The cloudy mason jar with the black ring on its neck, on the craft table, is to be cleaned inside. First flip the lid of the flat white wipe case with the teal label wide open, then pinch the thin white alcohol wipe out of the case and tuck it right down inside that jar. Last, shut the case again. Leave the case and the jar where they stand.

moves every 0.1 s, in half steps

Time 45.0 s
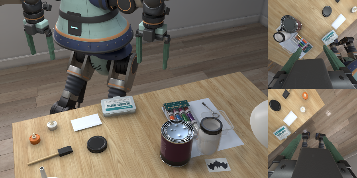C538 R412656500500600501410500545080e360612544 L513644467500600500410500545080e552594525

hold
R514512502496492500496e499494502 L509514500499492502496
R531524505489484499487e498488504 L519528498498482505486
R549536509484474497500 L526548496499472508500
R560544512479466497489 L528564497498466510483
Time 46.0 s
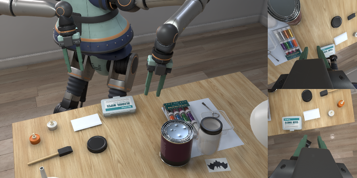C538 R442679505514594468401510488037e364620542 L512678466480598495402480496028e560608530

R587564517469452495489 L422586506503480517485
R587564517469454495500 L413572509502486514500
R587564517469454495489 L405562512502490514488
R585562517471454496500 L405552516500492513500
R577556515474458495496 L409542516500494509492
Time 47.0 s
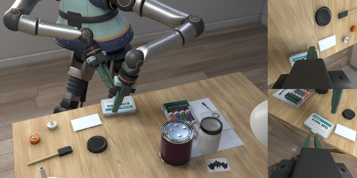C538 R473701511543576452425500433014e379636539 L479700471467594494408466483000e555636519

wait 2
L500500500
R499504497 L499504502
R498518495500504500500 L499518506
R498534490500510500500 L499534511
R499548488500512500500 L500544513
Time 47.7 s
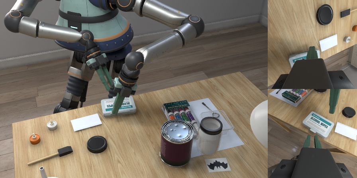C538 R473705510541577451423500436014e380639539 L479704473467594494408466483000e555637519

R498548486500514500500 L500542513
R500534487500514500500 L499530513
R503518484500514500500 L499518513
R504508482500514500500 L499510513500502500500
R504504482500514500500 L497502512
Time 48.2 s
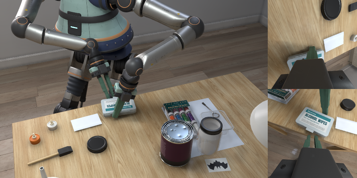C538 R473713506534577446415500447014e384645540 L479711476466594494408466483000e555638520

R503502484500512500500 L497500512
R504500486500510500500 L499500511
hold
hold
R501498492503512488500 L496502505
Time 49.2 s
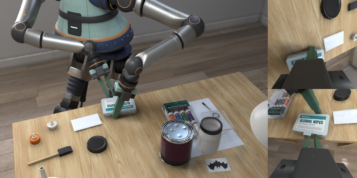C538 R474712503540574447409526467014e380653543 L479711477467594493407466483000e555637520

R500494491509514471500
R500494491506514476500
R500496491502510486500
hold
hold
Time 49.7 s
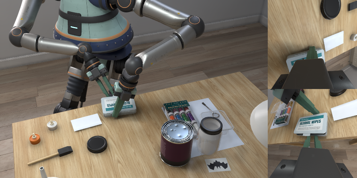C538 R475711503549569447414545478014e376659547 L478711476467594493408466483000e555637520

R496498494498504499500 L499500502
R497496497 L501500498
R498492499 L502500496
R499486502499502502500
R499480497498502504500 L499500497
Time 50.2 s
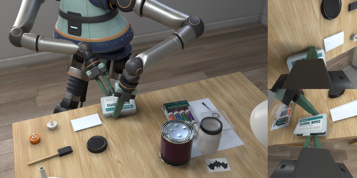C538 R474710503548569445413545480014e376659547 L479711476466594494407466483000e555638520

R502474490499500508500
R503470484497496512500
R504470482497492512500
R504470477497492512500
R503468475496492514500 L500498500
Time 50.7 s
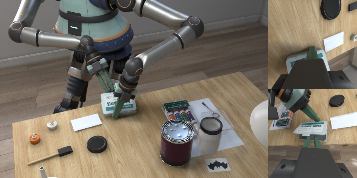C538 R475702499544571445410536475014e379651543 L479711476466594494407466483000e555638520

R503474475496492514500 L501484498
R504482477496490514497 L502464496
R504502486493488515500 L505442504
R507522494490484517496 L511430518504500502500
R512540499487474523500 L529434542508502501500
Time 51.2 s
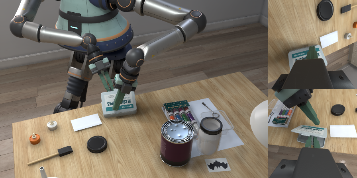C538 R476700494539574446409522464005e383644540 L480700477466594495408466483000e557630521

R516550499483468527495 L549446562513504501500
R514548498485472524500 L559454573514506502500
R509538500490480517500 L556460574514506504500e503386565
R504528500495490511500 L536476571510504502500
R502520501498496504500 L511498562508502501500
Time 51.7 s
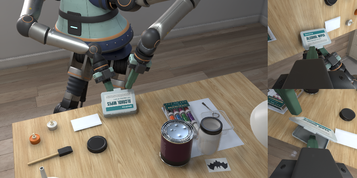C538 R479711494537576446417500444000e391643539 L492688495464593505408466483000e559599535

R500518500 L492526542
R498516499500500500500 L483542519
R500514500 L487534499500500500500
L497514479497500501500
L506490459494498499500
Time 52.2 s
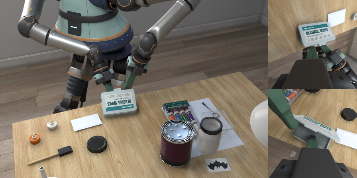C538 R479713494537575445418500443000e391644540 L490695499464593507408466483000e559602533

L510476443490496498500
L514476431486494496500
L515484428486496498500
L515494428486496498500
L514506430486494498500
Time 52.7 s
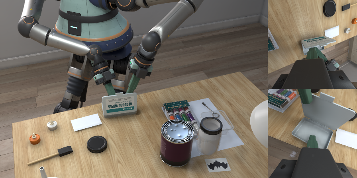C538 R479713493538575445418500443000e391645540 L493690482466594495407466484000e560605531

L514520431484494497500
L513530438484494497500
L509532451486494498500
L506528468490496498500
L501512487
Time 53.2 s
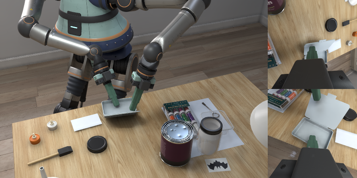C538 R479713493538575445418500443000e391645540 L496696468469593482408466483000e559613527

L498496505498498499510
L485484519501498498507
L467482524504498495510
L447490515507496490500
L437502504510492487500
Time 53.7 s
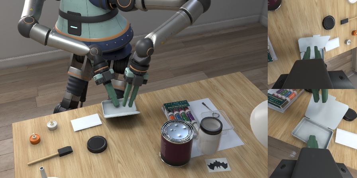C538 R479713493538575445418500443000e391645540 L489693472473595483406470481014e559618524

L432508495511490485511e454662442
L419508494512490483500e419646426
L411506497513492482513e392610418
L403508500515492481500e372584420
L399510500516490479506e362556426
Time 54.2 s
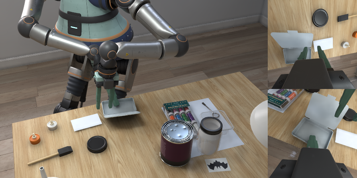C538 R479713493538575445418500443000e391645540 L467695471489599493406487470035e536652505

L410508499513492482500e381520439
L436506500508496486500e421494457
L467504500505498494500e460488477
L487502500
hold
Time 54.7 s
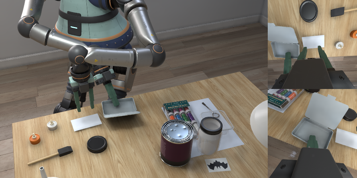C538 R479713493538575445418500443000e391645540 L452696471500600500406500465039e517653495

hold
L501500498500500500500
hold
L501506498
L499522497
L497540497
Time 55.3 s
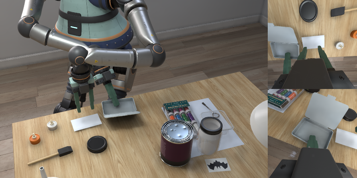C538 R479713493538575445418500443000e391645540 L452698471500600500406500465039e517654496

L496554498
L496560498
L496550498
L496534498
L498524499
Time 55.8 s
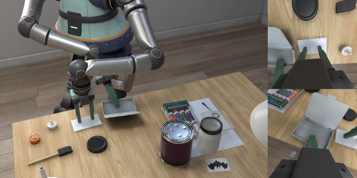C538 R479713493538575445418500443000e391645540 L451711471500600500406500465039e516659498

L501518498
L501516498
L500516500
L500510500500500500494
hold
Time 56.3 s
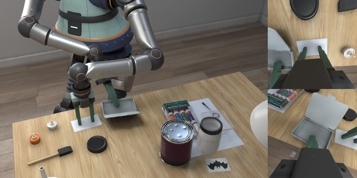C538 R479713493538575445418500443000e391645540 L451714470500600500406500465037e516660498

hold
L502512501
L502512501502500501484
hold
hold
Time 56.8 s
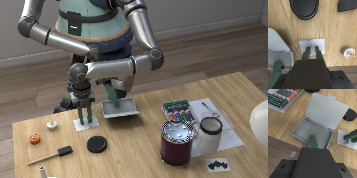C538 R479713493538575445418500443000e391645540 L451714470500600500406500465018e516660498

L502510501
L502510501500500500491
L502510501500500500491
L502510501500500500495
L502510501500500500495
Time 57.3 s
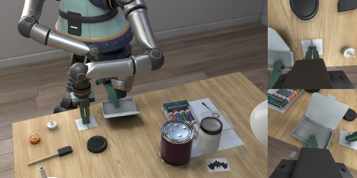C538 R479713493538575445418500443000e391645540 L451714470500600500406500465002e516660498

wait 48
L502508501
hold
hold
hold
hold
hold
hold
L502486501
L502458501
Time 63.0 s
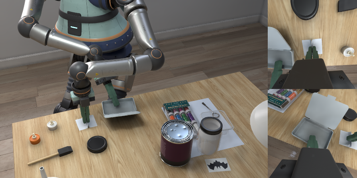C538 R479713493538575445418500443000e391645540 L451713471500600500406500465002e516660498

L499426497
L499408497e497462479
L501402498e501442474
L505402498e508424473
L519404493e521412479
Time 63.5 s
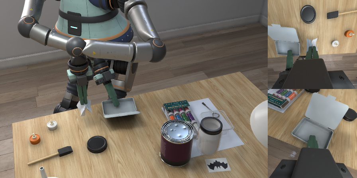C538 R479713493538575445418500443000e391645540 L452686470500600499406500465002e517647493

L537408486e529416489
L564420476500498500500e552422506
L588430470498496499500e563440520
L606442465498496499500
L611456463501496498500
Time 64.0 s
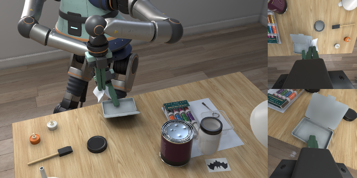C538 R479713493538575445418500443000e391645540 L473666463500600498407499463002e531629495

L618466459499496497500
L622474459499496497500
L621484461498496499500
L622492459498496499500
L623498457497494497500
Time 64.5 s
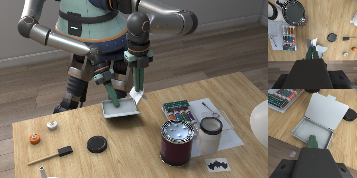C538 R479713493538575445418500443000e391645540 L506661453501600497409499459002e545626506

L625502458
L624502460499496497500
L622502459496496498500
L623502457496496498500e506492505
L622500459497496497500e496490494
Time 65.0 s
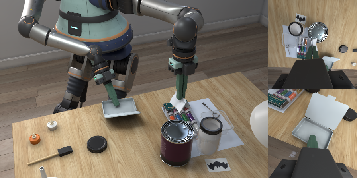C538 R479713493538575445418500443000e391645540 L539661442501600495411499455002e550625511

L618500459497496497500e483492484
Re504504500 L608502461497496497500e475490473
L582502469497496497500
L553500480
L525500487
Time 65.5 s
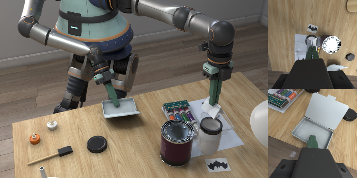C538 R479713493538575445418500443000e391644540 L561661436502600494412499453002e545622505

hold
hold
hold
hold
hold
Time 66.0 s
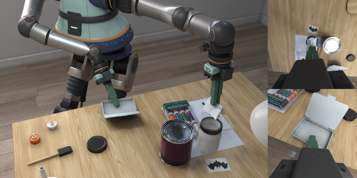C538 R479713493538575445418500443000e391644540 L562661435503600494412500453002e544622505

hold
L499502497
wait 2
L501502498
hold
L501502498
hold
L500512500502500501500
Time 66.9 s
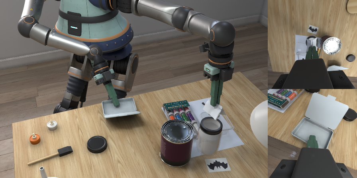C538 R479713493538575445418500443000e391644540 L562661434503600494412500453002e544622505

L501532503505500502500
L500550504507498503500
L500560504507498503500
L500560504506500505500
L501554503
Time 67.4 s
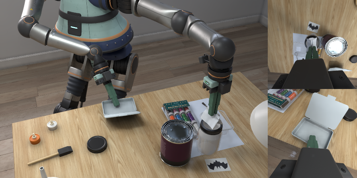C538 R479713493538575445418500443000e391644540 L562674436500600499412500452002e543625504

L500550500502500501500
L501548498
L501548498
L500546500
L500548500
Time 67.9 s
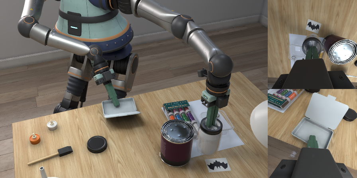C538 R479713493538575445418500443000e391644540 L561686436500600500412500452002e543630504

L500548500
L501548498
L501546498
L500544500
L500540500
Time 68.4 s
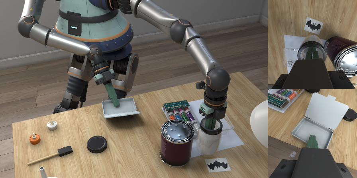C538 R479713493538575445418500443000e391644540 L562699436500600500412500452002e542634504

L501530498500500500510
L501516498
hold
hold
hold
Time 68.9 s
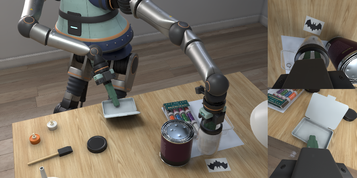C538 R479713493538575445418500443000e391644540 L562702436500600500412500452012e541636504

hold
hold
hold
hold
hold
hold
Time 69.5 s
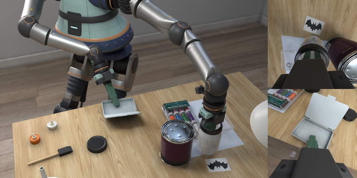C538 R479713493538575445418500443000e391644540 L562702436500600500412500452012e541636504

L500484500
L500468500
L501460498
L501460498
L500458500
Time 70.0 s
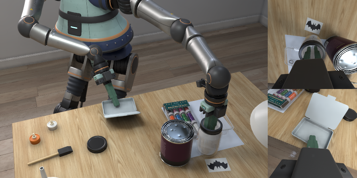C538 R479713493538575445418500443000e391644540 L562694436500600500412500452012e543633504

L498458499
L499460497
L501458498
L501456498e499478497
L500452500
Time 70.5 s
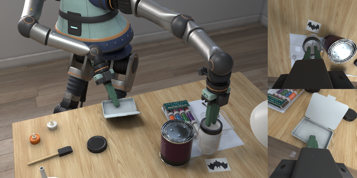C538 R479713493538575445418500443000e391644540 L561682436500600500412500452012e543628504

L500438500
L501426498
L501434498
L501454498
L501478498
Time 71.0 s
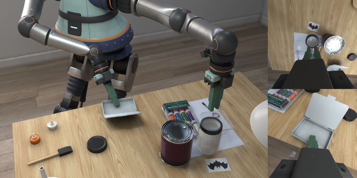C538 R479713493538575445418500443000e391644540 L562666436500600500412500452012e540622502

hold
hold
hold
L480502504498502504503
L457504511497506507497
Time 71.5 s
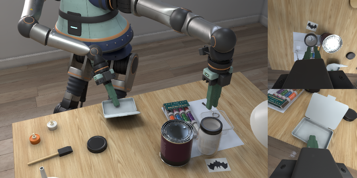C538 R479713493538575445418500443000e391644540 L558665436499600499411498453015e542622503

L430506523497512512500
L404506531495516515492
L389504537495518520500
L383506539495520522495
L381512538495520522500
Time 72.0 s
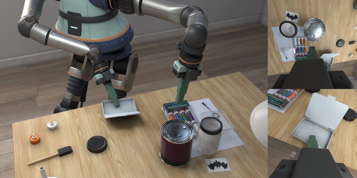C538 R479713493538575445418500443000e391644540 L532666446484599495406484469000e553625515

L383522539495520522500
L395540533495518520500
L410560529497516516500
L423576524498512514500
L435586521499510513500
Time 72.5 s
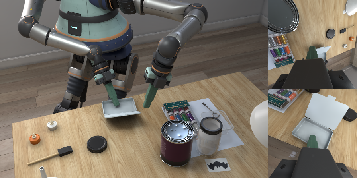C538 R479713493538575445418500443000e391644540 L507681454470595495406470483000e557625520

L450584514498508510500
L457580511
L466570507498502504500
L475562506
L485538513
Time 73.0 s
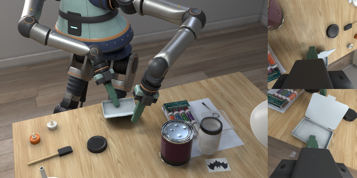C538 R479713493538575445418500443000e391644540 L497700457466594495407466486000e555629518

L492508523
L497480531
L498462539
L497458545
L495464550
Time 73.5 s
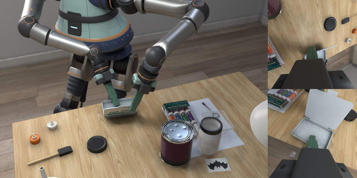C538 R479713493538575445418500443000e391644540 L496693467466594494407466487000e559624524

Re502502501 L494474557e518480537
Re501510503 L494484561
L493496563
L494508566
L492518560
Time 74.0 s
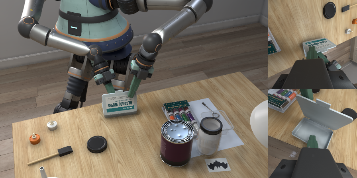C538 R479713493538575445418500443000e391645540 L494690482467594494407466486000e563618534

L490526555
L491530544
R495510502 L491528533502500501500
R489498510 L495524522
R479480521 L497516512
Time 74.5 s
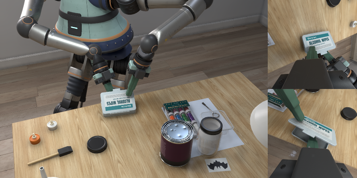C538 R478712495537575446418500443000e390645540 L492698493466594495407466486000e564616537

R470458532 L499512508
R458448540 L499514508
R439450547 L498520510
R426458547500500500514 L496526509
R422456537 L496528509
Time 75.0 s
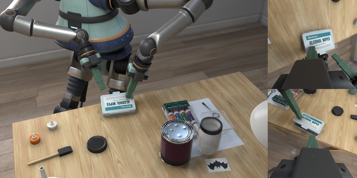C538 R463700506537575446418500443000e374637540 L491703496466594495407466486000e564616536

R423452524500500500528 L497526507
R429452516 L498520504
R433452511502500501540 L499516502
R434452510502500501536 L500514500
R436454510500500500533 L500512500
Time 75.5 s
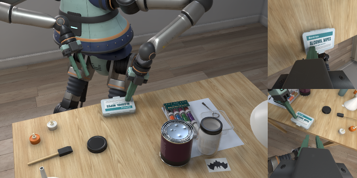C538 R444686510537575446418500443028e354625546 L491707496466594495407466486000e563617534

R450464508 L500510500
R465476504
R482488501
hold
hold
hold
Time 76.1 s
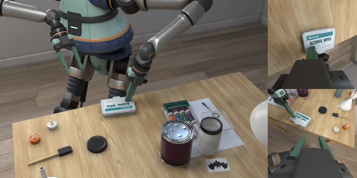C538 R438682511537575446418500443048e346620551 L491707496466594495407466486000e563617534

hold
hold
R501502498
hold
R501502498
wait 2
L502484501
L504458500500500500510
L515430491
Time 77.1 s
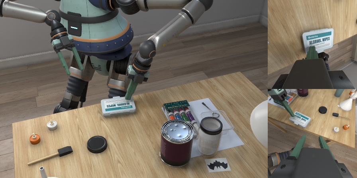C538 R438682511537575446418500443048e346620551 L491703496466594495407466486003e564616536

L529416485500500500523e511480549
L540416479
L549416474500500500522
L554420474
L551424475502500501513
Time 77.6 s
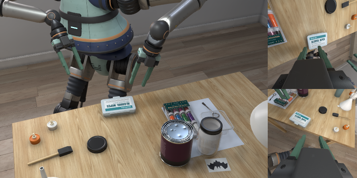C538 R438682511537575446418500443048e346620551 L502681491466594494407466486041e566611549

L540438479
L528458486
L515478491
hold
hold
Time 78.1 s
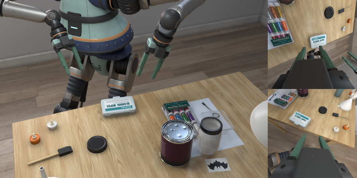C538 R438682511537575446418500443048e346620551 L509671488466594495407465486048e566610551

hold
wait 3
L501500503
hold
L500500500
hold
